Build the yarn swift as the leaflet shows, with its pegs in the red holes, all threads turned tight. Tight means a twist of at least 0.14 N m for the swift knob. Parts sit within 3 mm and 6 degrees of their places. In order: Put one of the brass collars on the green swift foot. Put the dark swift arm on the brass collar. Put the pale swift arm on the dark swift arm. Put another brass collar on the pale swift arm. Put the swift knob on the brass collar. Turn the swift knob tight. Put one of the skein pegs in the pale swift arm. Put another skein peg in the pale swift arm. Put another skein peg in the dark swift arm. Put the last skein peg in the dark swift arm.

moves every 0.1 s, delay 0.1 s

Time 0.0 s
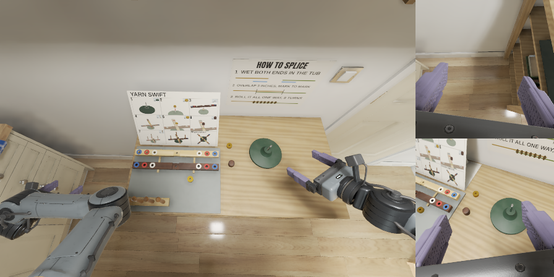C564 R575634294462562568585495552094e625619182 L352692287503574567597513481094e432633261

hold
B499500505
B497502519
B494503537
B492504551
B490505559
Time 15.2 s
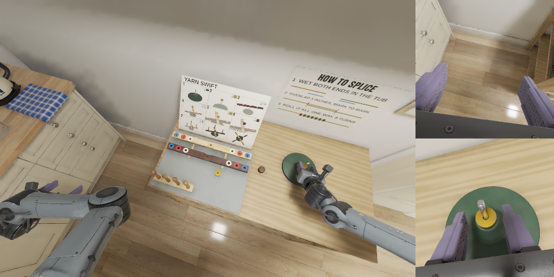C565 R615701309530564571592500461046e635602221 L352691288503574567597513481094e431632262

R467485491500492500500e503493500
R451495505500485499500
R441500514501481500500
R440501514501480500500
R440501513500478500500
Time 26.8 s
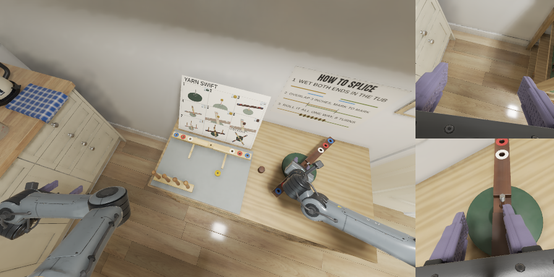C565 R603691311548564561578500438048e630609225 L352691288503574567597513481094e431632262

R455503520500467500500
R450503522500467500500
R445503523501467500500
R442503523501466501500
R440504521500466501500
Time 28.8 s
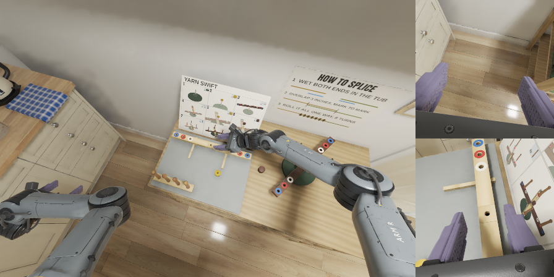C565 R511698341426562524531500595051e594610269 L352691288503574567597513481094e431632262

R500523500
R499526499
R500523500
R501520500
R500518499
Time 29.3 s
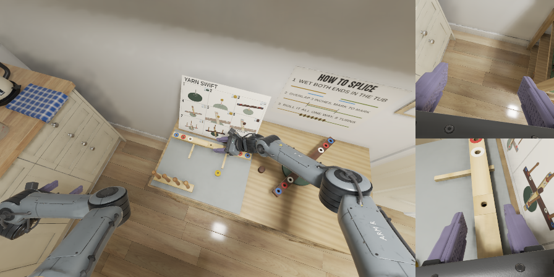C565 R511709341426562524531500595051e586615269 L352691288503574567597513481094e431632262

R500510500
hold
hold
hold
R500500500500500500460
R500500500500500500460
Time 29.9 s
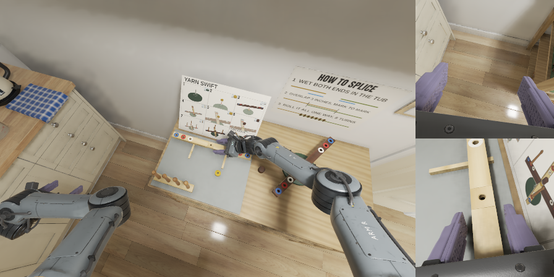C565 R511713340426562524531500595051e582617268 L352691288503574567597513481094e431632262

R500500500500500500460
hold
R500500500500500500460
R500500500500500500468
R500498500
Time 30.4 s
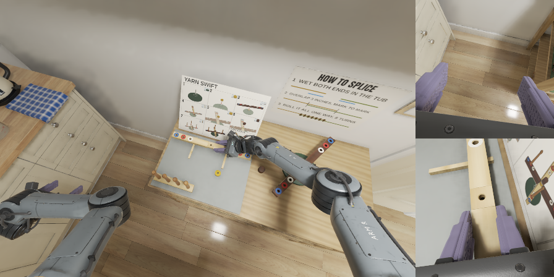C565 R511713341426562524531500595032e582617268 L352691288503574567597513481094e431632262

R500490500
R502479500
R513472497500501500500
R526470493500503500500
R539475487500504501500
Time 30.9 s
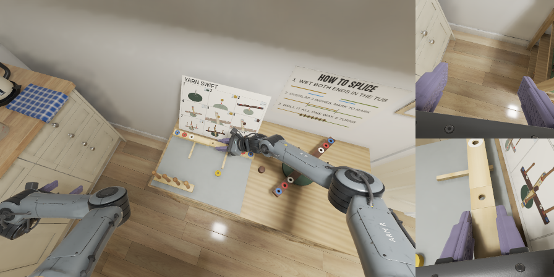C565 R515704339427563525532500595032e591613268 L352691288503574567597513481094e431632262

R547480484500504501500
R551483482500504501500
R552484482500504501500
R552486481500504500500
R552488480500504500500
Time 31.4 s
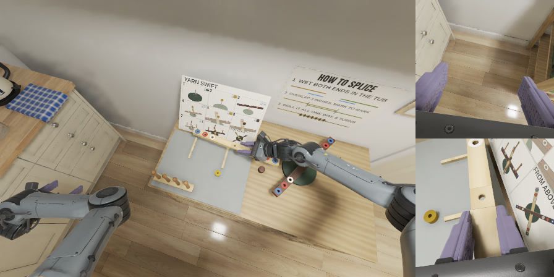C565 R542693330429563532540500591032e617604255 L352691288503574567597513481094e431632262

R552490480500504501500
R553491479500504501500
R552492479500504500500
R552494479500504500500
R553494480500505501500
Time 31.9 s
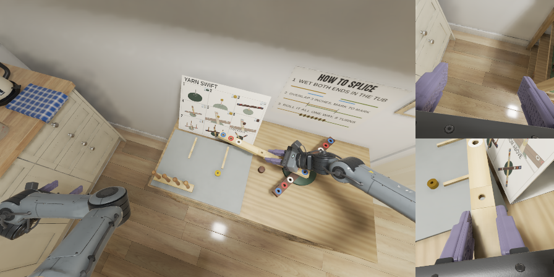C565 R571688318432563537548500588032e633594237 L352691288503574567597513481094e431632262

R554493482500507500500
R555493483500509500500
R554492485500510500500
R555492487500512500500
R555493490500514500500
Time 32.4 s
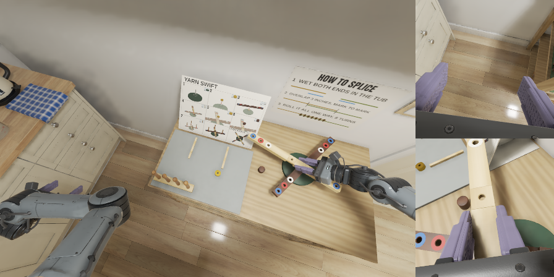C565 R601684308439563548561500579032e641585221 L352691288503574567597513481094e431632262

R548498496500516500500
R537504502500516500500
R520511503501510501500
R507516501501504500500
R500511500
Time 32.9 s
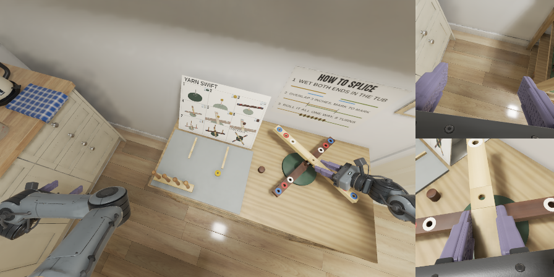C565 R621686307451562561578500562032e643582215 L352691288503574567597513481094e431632262

R499504500
hold
R500499500
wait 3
R501499501
hold
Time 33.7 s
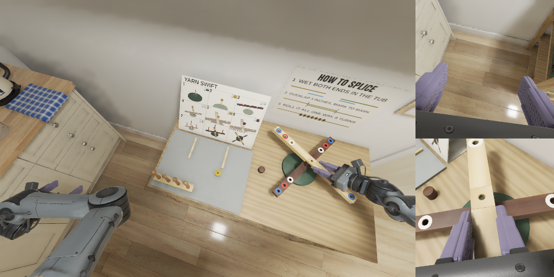C565 R621688307452563561578500562032e642584216 L352691288503574567597513481094e431632262

R500499500
hold
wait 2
R500501500
hold
R500502499
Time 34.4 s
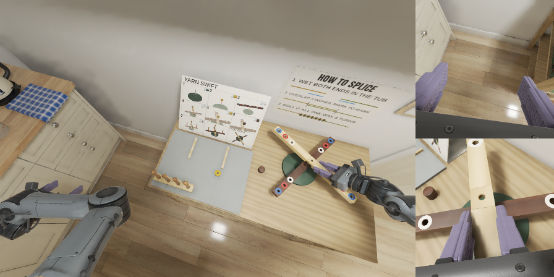C565 R621689307452563561578500562032e642584216 L352691288503574567597513481094e431632262

R500503499
R500504500
R500504500
R500505500
R500505500
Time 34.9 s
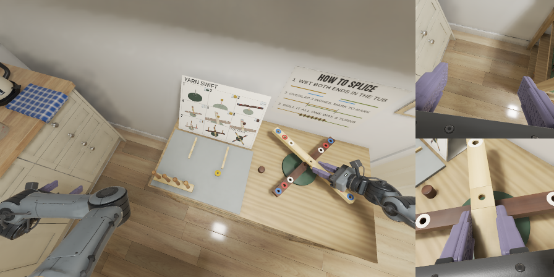C565 R621690306452563561578500562032e642585216 L352691288503574567597513481094e431632262

R500504500
R501504500
R501505500
R500505501
R499505500
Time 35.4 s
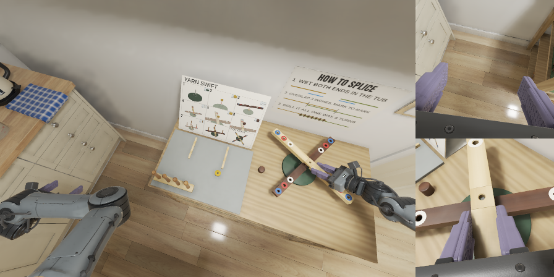C565 R621693306452563561578500562032e641587218 L352691288503574567597513481094e431632262

R500504500
R500505500
R500505500
R500504500
R500504500
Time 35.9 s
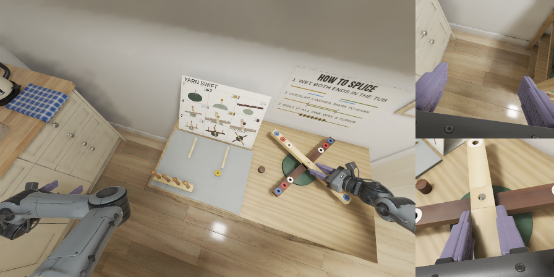C565 R621696306452563561578500562032e640590219 L352691288503574567597513481094e431632262

R500505500
R500505500e498502506
R500505500e498502506
R500505500e498504503
R500505499
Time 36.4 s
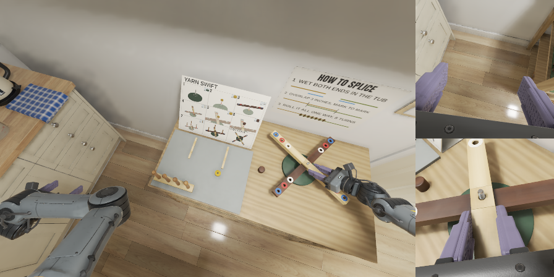C565 R621699307452563561579500562032e640591221 L352691288503574567597513481094e431632262

R500504500
R500505500
R500504500
hold
hold
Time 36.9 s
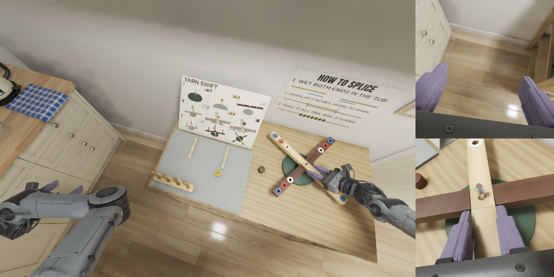C565 R621702306452563561578500562032e639594222 L352692288503574567597513481094e431632262

R500500500500500500516
hold
hold
hold
hold
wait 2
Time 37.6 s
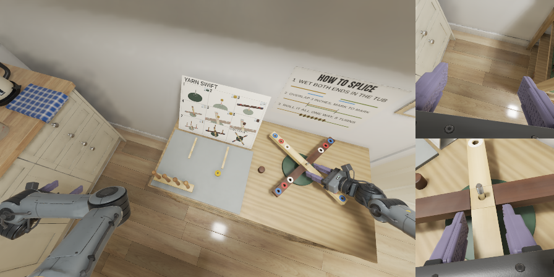C565 R621702306452562561578500562048e639594222 L352692288503574567597513481094e431632262

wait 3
R501489498
R501477496
R496470494
R485471491499502500504
R466481489499504500500
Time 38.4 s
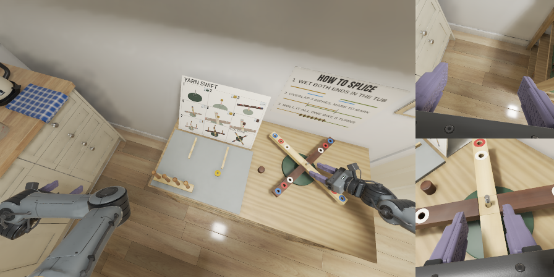C565 R619692304452563562579499561048e641587217 L352692288503574567597513481094e431632262

R450492490500506500500
R441499493500507500500
R441502496499508500500
R443506501499509500500
R443509506500509500500
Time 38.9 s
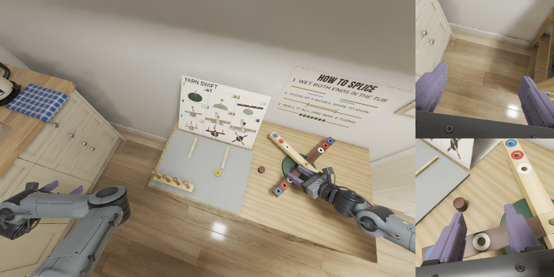C565 R591689301461564567586500550052e643584214 L352692288503574567597513481094e431632262

R442510508500508500500
R442510509499508500500e483534525
R443509509499508500500e479535527
R443508508500507499500
R442509506500506499500
